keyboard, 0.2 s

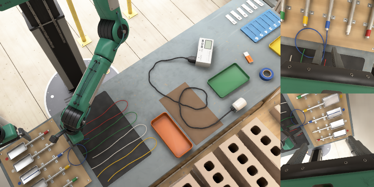R -504 998 256, 0 100 0, -89 0 -46, 110. L -355 1206 323, -28 94 -21, -60 0 80, 23. Base. Camera 1252, -4 91 41, 100 4 0

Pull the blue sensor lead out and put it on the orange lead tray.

L> d3 f11 s2
